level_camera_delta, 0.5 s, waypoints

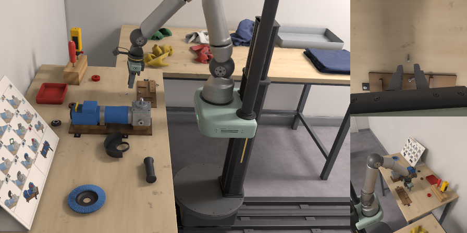R -138 791 1436, -14 99 -3, -19 0 98, 22. Camera 847, 5 55 83, 100 -8 0

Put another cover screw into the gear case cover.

R497542498500514500500
